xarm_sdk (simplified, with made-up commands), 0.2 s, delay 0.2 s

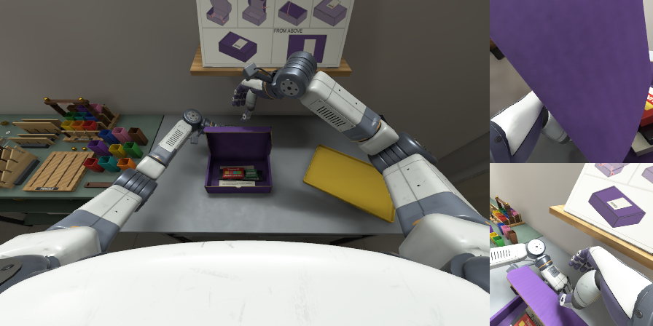R 557 16 1067, -5 42 -91, 94 33 10, 61, tips 15 9 124, 21 85 126, 4 85 125, -13 86 121, -27 88 109. L 569 32 847, -16 -42 -89, -8 91 -41, 41, tips 15 -19 124, 21 -74 126, 4 -74 125, -12 -74 121, -28 -77 109. Base. Head 0 57. Camera 120 0 1427, 54 0 -84, 0 -100 0
right.set_servo_cartesian([556.8, 15.6, 1067.4, 173.9, -24.2, 112.1])
right.set_gripper_position(543)
right.move_thumb(15.4, 8.6, 124.1)
right.move_index(21.1, 84.9, 125.7)
right.move_middle(4.2, 85.0, 125.4)
right.move_ring(-12.9, 86.2, 121.2)
right.move_little(-27.2, 87.6, 109.4)
left.set_servo_cartesian([569.2, 32.4, 847.1, -155.1, -10.1, -179.8])
left.set_gripper_position(362)
left.move_thumb(15.0, -18.6, 124.0)
left.move_index(21.4, -74.5, 125.6)
left.move_middle(3.6, -74.4, 124.9)
left.move_ring(-12.4, -74.4, 121.3)
left.move_little(-27.8, -76.6, 108.9)
base.move(0.0, 0.0, 0.0)
head.move(-0.1, 57.3)

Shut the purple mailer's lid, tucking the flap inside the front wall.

right.set_servo_cartesian([553.9, 15.0, 1064.1, 174.1, -24.2, 112.1])
right.set_gripper_position(546)
right.move_thumb(15.2, 8.7, 124.1)
right.move_middle(4.1, 84.9, 125.5)
right.move_ring(-12.9, 86.2, 121.1)
left.set_servo_cartesian([564.5, 31.1, 846.3, -155.0, -10.0, -179.8])
left.move_thumb(14.6, -18.3, 124.0)
left.move_index(21.4, -74.3, 125.6)
left.move_middle(3.7, -74.5, 124.9)
left.move_ring(-12.3, -74.0, 121.3)
base.move(0.0, -0.1, 0.0)
